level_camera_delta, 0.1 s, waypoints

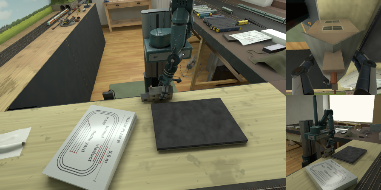R 67 566 614, -31 95 -4, 10 0 -99, 81, tips 0 -48 122, 10 47 123, -10 47 123. Camera 609, -5 69 72, 100 7 0

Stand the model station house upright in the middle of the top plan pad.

R499500500500499500498t500503500i500498500m500498500
